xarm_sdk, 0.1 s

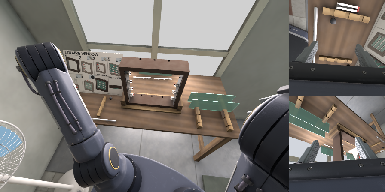R 425 -242 377, 22 38 -90, -87 50 0, 81. L 314 629 142, 7 -2 -100, 92 39 6, 85. Base. Camera 42 31 750, 57 24 -78, 39 -92 0
right.set_servo_cartesian([425.2, -242.4, 377.5, 179.9, 26.3, -120.1])
right.set_gripper_position(627)
left.set_servo_cartesian([314.0, 629.0, 142.4, 176.6, 2.8, 112.7])
left.set_gripper_position(656)
base.move(0.0, 0.0, 0.0)

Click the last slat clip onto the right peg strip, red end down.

right.set_servo_cartesian([425.2, -242.2, 377.5, 180.0, 26.3, -120.1])
left.set_servo_cartesian([314.5, 672.2, 115.1, 177.2, 2.9, 110.2])
